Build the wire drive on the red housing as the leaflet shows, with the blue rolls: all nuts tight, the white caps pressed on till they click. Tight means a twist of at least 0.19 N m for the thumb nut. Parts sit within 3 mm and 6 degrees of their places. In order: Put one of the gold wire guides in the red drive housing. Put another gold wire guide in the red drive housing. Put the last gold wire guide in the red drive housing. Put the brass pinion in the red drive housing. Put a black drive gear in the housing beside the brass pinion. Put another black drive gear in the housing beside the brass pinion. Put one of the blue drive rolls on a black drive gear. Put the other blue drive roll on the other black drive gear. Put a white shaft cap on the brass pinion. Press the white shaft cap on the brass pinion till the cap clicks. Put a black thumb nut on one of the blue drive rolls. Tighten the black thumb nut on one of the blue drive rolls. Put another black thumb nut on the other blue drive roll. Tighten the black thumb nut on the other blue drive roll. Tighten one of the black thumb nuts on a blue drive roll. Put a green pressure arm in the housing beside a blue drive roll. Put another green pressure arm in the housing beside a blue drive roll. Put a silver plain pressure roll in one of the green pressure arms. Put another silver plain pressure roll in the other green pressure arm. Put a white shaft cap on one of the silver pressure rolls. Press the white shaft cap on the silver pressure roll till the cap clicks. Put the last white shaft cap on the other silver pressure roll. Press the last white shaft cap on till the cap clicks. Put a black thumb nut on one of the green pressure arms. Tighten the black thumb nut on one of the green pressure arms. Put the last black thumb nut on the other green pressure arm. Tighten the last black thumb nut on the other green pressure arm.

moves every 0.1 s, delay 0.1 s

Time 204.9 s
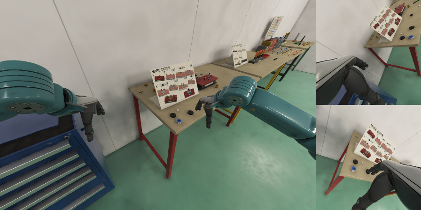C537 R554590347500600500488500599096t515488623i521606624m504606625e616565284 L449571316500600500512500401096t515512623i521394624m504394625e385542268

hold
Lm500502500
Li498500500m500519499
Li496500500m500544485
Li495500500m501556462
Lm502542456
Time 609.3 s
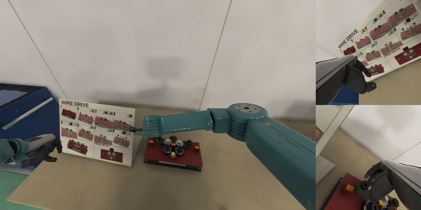C537 R503621340499600500532500595043t515517625i524576626m505575625e567560309 L401608308500600500511500401009t515471625i515436625m506456574e368545221

R501500499500448500500
R501500500500446500500e541484494
R500500500500445501500
R500500499500447501500
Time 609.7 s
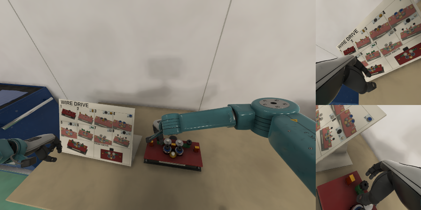C537 R503621340501600500462501592060t515509624i524584625m506584625e581555308 L400608308500600500511500401009t515471625i515436625m506456574e368545221

R500499500500455501500e513477498
R500499501500463501500
R500499501500468501500
R497500503500476501500e493489503
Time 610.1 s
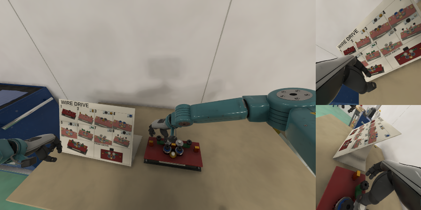C537 R503621339501600500415501553060t515509624i524584625m506584625e588547307 L400608308500600500511500401009t515471625i515436625m506456574e368545221

R492501505500488501500
R488502505
R489502504
R493501503
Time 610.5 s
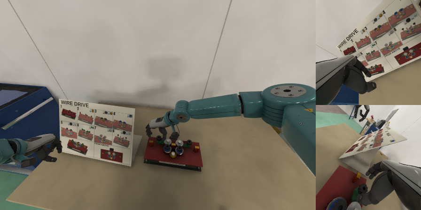C537 R500621341500600499408500539060t515509624i524584625m506584625e585544308 L401608308500600500511500401009t515471625i515436625m506456574e368545221

R497500502
hold
Rt500502500
Rt500503500
R499500500
R494500497t500504500
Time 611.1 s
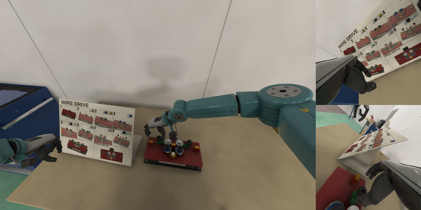C537 R499621342500600499408500539062t515507624i524584625m506584625e583545309 L401608308500600500511500401009t515471625i515436625m506456574e368545221

R489500495
R486500496t501506500
R485500499
R486500504t501511500
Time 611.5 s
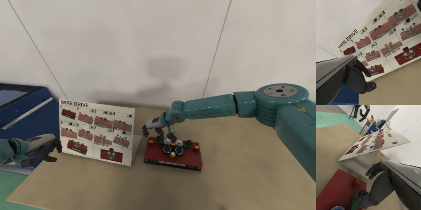C537 R496621340500600499408500539066t515503624i524584625m506584625e580545310 L400608308500600500511500401009t515471625i515436625m506456574e368545221

R489500508t499513500
R495500512t496513500
R500500514t494509500
R505500514t492506500
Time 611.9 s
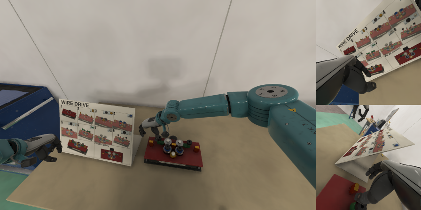C537 R491621342500600499408500539057t521512624i524584625m506584625e577546311 L401608308500600500511500401009t515471625i515436625m506456574e368545221

R509501511t493500500e502500500
R511501506t496497500
R512501502t498494500
R510501496t500493500
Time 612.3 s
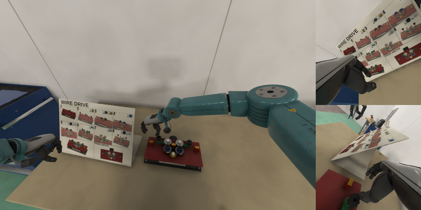C537 R494621347500600500408500539051t512518624i524584625m506584625e577546310 L401608308500600500511500401009t515471625i515436625m506456574e368545221

R508501492t501492500
R505500489t503491500
R501500486500500500500t505491500
R496500485t508493501
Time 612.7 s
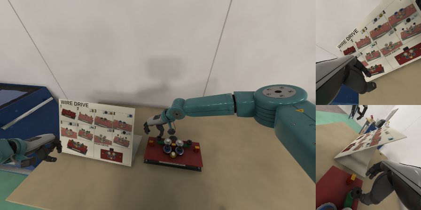C537 R498621345500600500408500539056t508513624i524584625m506584625e581546309 L401608308500600500511500401009t515471625i515436625m506456574e368545221

R491500487t510497501
R487500493t510501501
R486500498t508505501
R487500503t505508501
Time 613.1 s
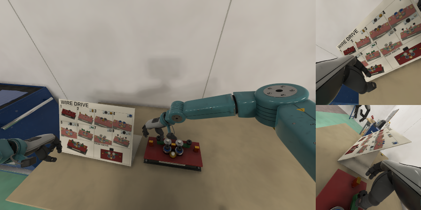C537 R495621341500600500408500538068t515501624i524584625m506584625e580545310 L400608308500600500511500401009t515471625i515436625m506456574e368545221

R490499507t502510501
R494499511t499511500e490499502
R498500513t496510500
R503500514t494508500
